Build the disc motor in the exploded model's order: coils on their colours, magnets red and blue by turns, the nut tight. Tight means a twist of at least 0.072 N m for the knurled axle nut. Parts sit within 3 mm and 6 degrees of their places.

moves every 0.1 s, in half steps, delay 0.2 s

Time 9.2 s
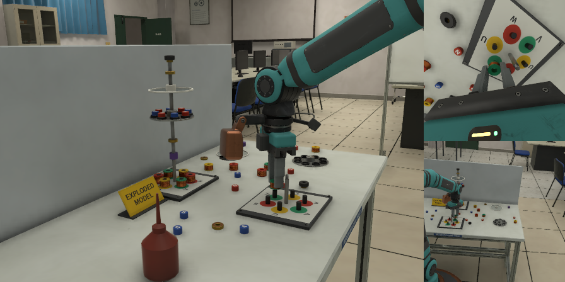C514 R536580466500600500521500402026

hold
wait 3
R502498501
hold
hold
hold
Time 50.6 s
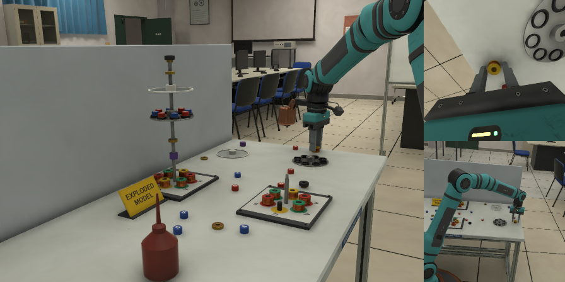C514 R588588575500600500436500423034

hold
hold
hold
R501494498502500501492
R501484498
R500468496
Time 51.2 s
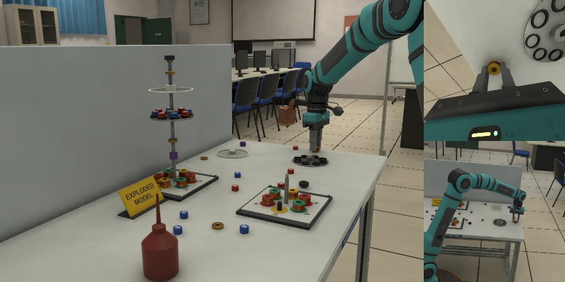C514 R588588575500600500436500423026

R493452481
R484438461
R473424435
R466412413500498500500
R459410395
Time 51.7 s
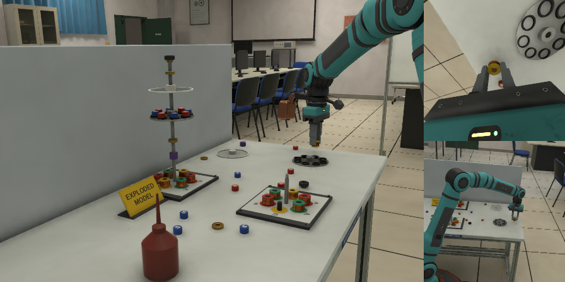C514 R586579570500600500436500423026

R453412384
R451420378
R448426374
R448434371498498499500
R447440368
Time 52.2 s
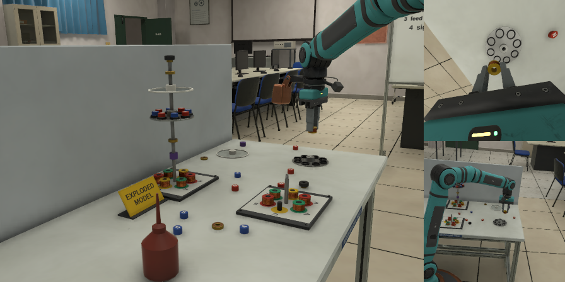C514 R577563549500600501437500423026

R447446365
R446452363
R444458362499498502500
R444464359
R444470359
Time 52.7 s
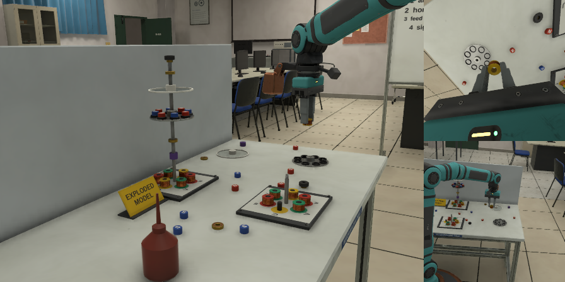C514 R566553522501600500438500422026

R442476358
R442484358500498500500
R440492357
R442502358
R442510358499498502500
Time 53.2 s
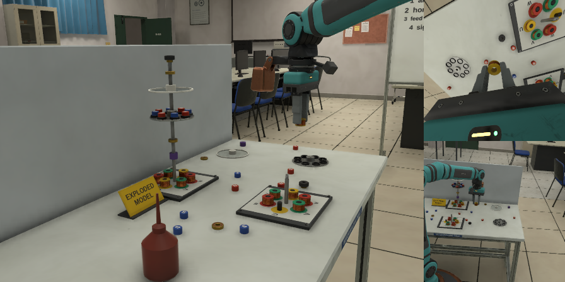C514 R555549495501600500438501421026

R444522359
R444534362499498502500
R447552368
R449568376499498502500
R455586390
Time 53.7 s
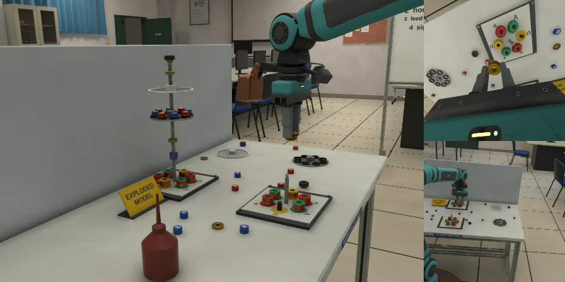C514 R544554467501600501439501420026

R463600407
R472602432
R481596452
R490576472
R494554484
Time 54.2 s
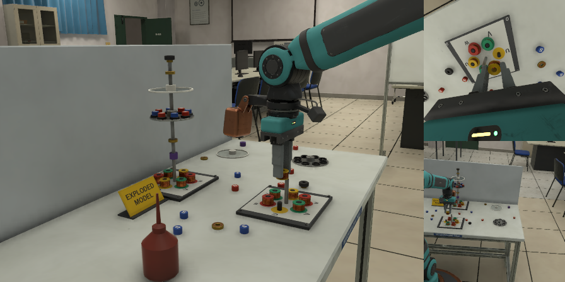C514 R536572450500600500440500420026

R498530492
R499514497
hold
hold
R501498498
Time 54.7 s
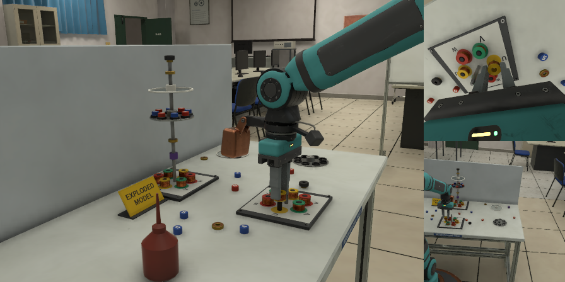C514 R536580448500600500440500420026

hold
R501498498
R500500500
R500504500
R500508500
R502514501
R502520501
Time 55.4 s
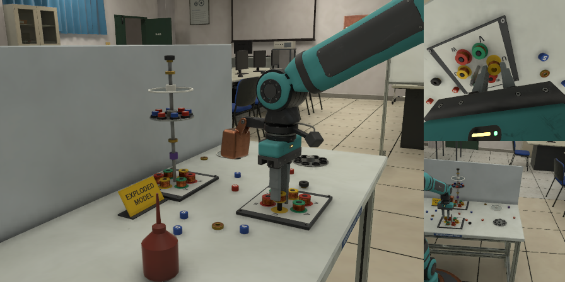C514 R535580448500600500440500420026

R501524498
R501526498
R501518498
R501510498
hold
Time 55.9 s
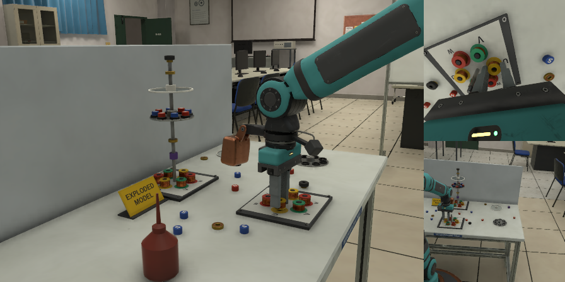C514 R535585449500600500440500420026

R501500498
hold
hold
R501498498500500500510
R501498498500500500508
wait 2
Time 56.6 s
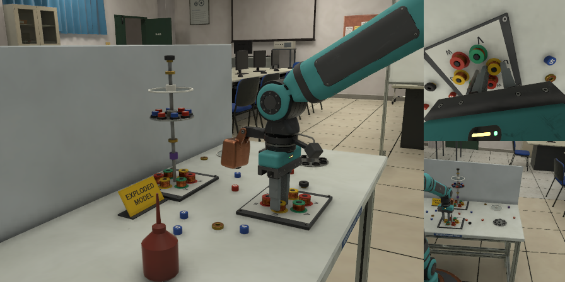C514 R535586448500600500440500420034

R501492498
R501478498
R501454498
R500428500
R502414501
R501412506
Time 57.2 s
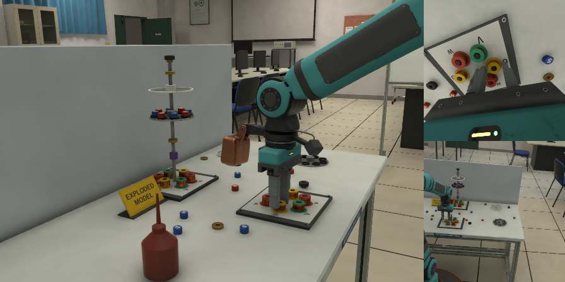C514 R535582448500600500440500420034

R501426524500506500500
R497442556500512500500
R495460592500520500500
R496476621500528500500
R496486638500532500500
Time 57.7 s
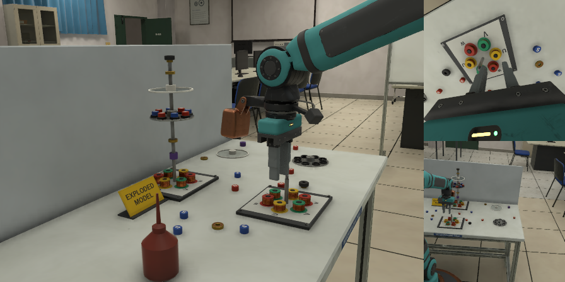C514 R535567453500600500437500422034

R495494647500534500500
R495500652501534498500
R495504652501534498500
R495506652503534499500
R495508652503534499500
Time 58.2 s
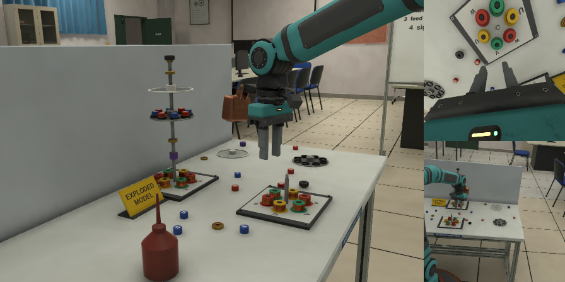C514 R534565481500600499422499438034

R494510653503534499500
R494512653503534499500
R494512653502534501500
R493514650502536501500
R493514650500536500500
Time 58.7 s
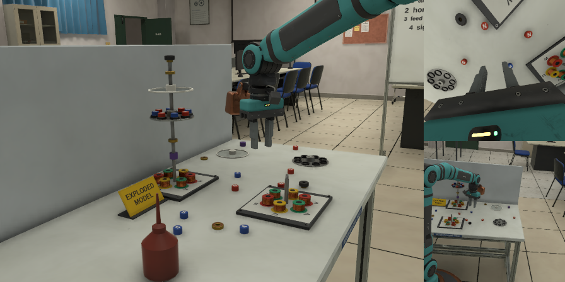C514 R532567511500600500409500458034

R494516649501534498500
R494518649501534498500
R493518648503534499500
R493520648502534501500
R493520648502534501500
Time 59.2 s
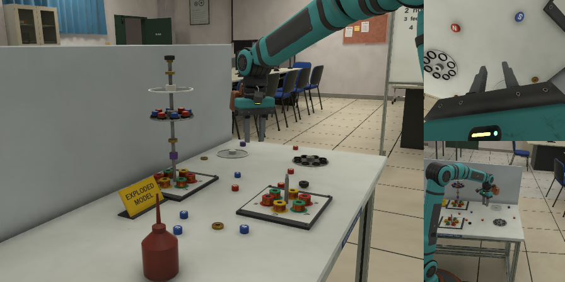C514 R531570541500600499402500480034

R493522648502534501500
R494522649501534498500
R494524646501534498500
R493526643501532498500
R495526633502530501500
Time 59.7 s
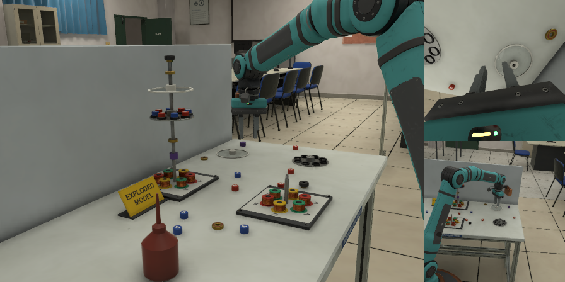C514 R529575571500600500400500504034

R494526615502526501500
R496524590502520501500
R498520563503514499500
R499514538503510499500
R500506519
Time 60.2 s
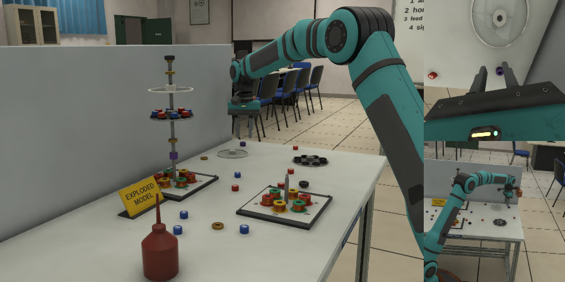C514 R528581595500600500403500522034

R500500507500502500500
hold
hold
hold
hold
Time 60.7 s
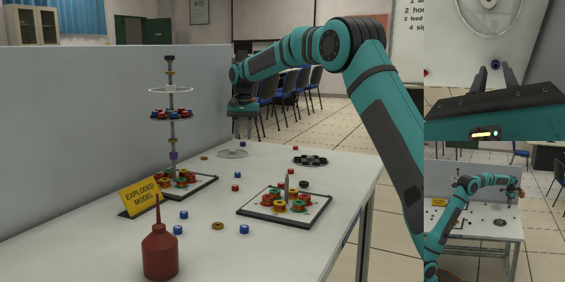C514 R528582599500600500403500525034

R499496497500500500507
hold
hold
hold
R503500499
R508508503
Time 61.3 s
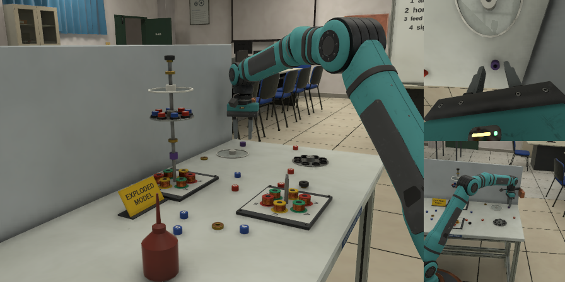C514 R528582599500600500403500525041

R509516504
R509522501
R504522498
R501518498
hold
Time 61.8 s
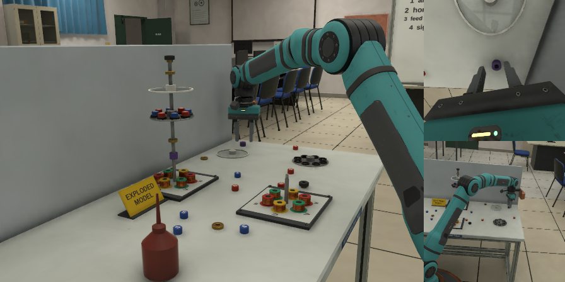C514 R529586599500600500403500525041

R501504498
hold
hold
hold
R499496497500500500475
hold
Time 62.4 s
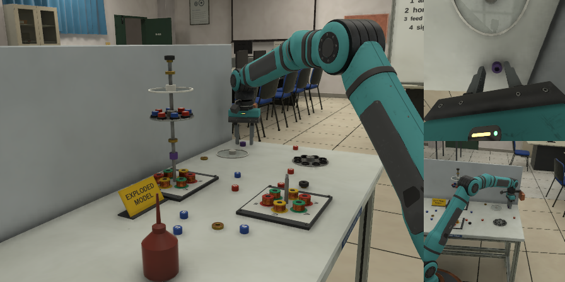C514 R529588599500600500403500525041

hold
hold
R501494498
R501484498502500501493
R502472494502500501504
R502462471
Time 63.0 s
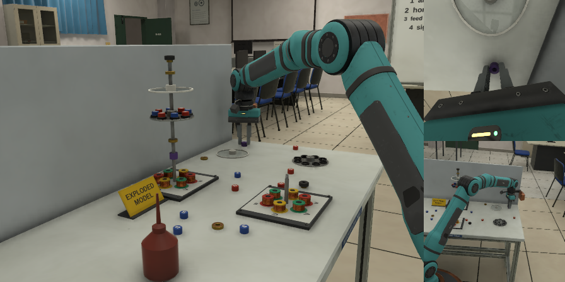C514 R529588599500600500403500525021

R505458444
R508458410
R510458385
R512462367500498500500
R513464358
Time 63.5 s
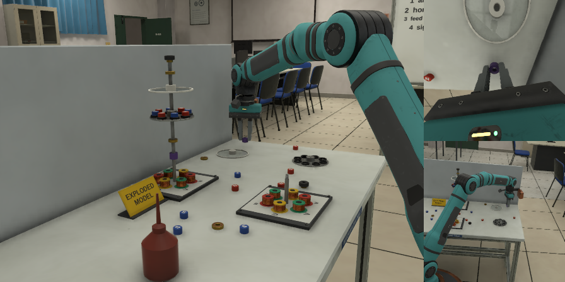C514 R530581590500600500403500525021

R514468354
R512470353498498499500
R512472353
R512474353
R513476351
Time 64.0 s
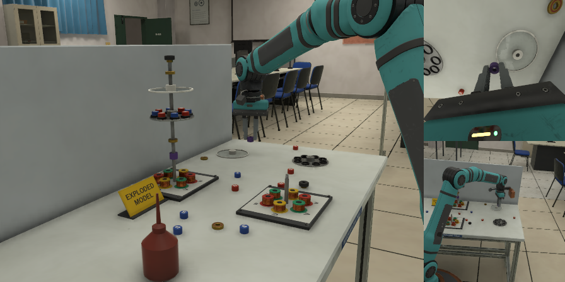C514 R532575563500600501403500524021

R513476351500498500500
R515478352
R513478351
R513480351
R513480351
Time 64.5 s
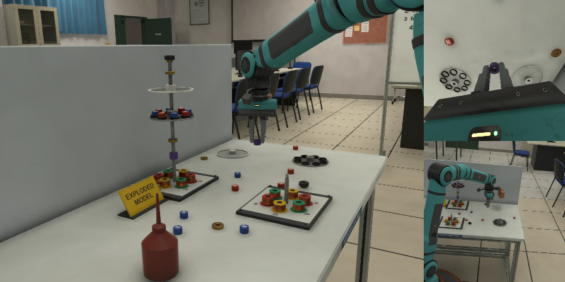C514 R535571534500600501403500523021

R513480351498498499500
R515482352
R513484351
R513484351499498502500
R513486351
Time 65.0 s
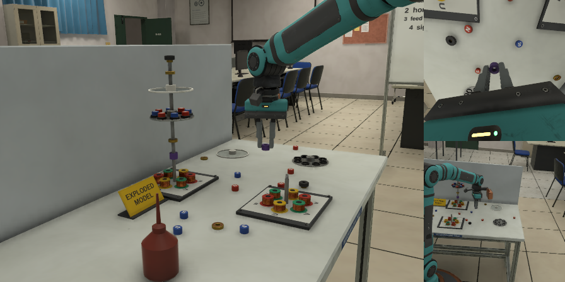C514 R537567505500600501403500523021

R513488351499498502500
R512492356
R512494360500498500500
R511498376
R511500395
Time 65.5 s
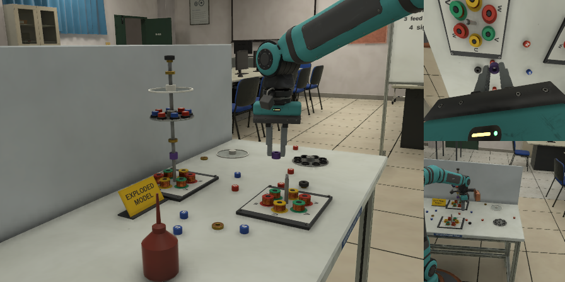C514 R539565476500600501402500522021

R508506422
R506508447
R503506469
hold
R502500494
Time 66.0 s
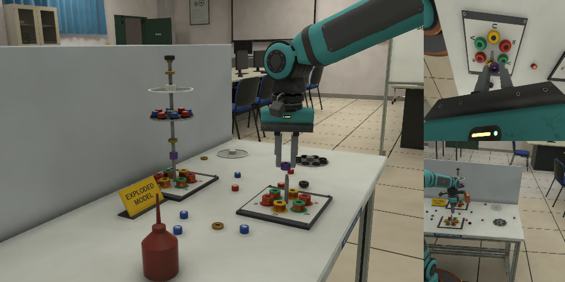C514 R541567458500600501402500521021

hold
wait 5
R503502499
R503504499
R501510498
R501516498
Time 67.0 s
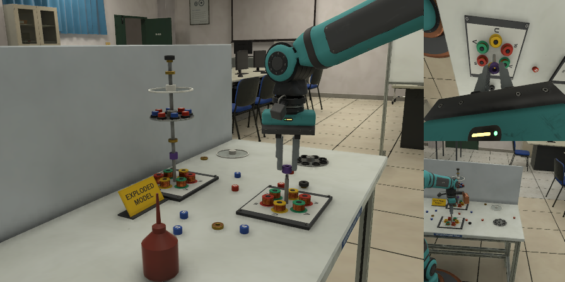C514 R541567457500600500402500521021

R501522498
R501524498
R501532498
R501542498
R501548498
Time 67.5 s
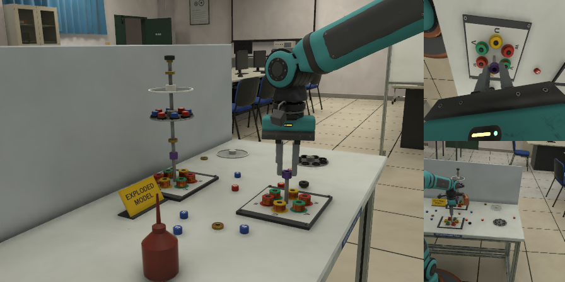C514 R541571457500600500402500521021

R501552498
R501554498
R501552498
R501540498
R501526498
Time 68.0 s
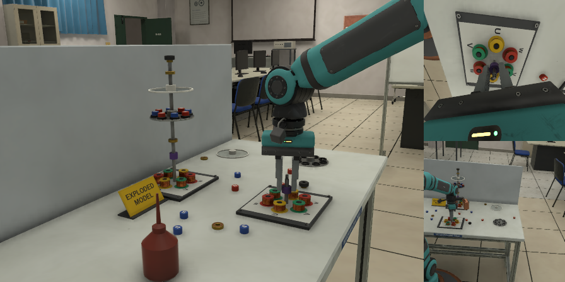C514 R541581457500600501402500521021

R501512498
hold
hold
hold
R501500498500498500510
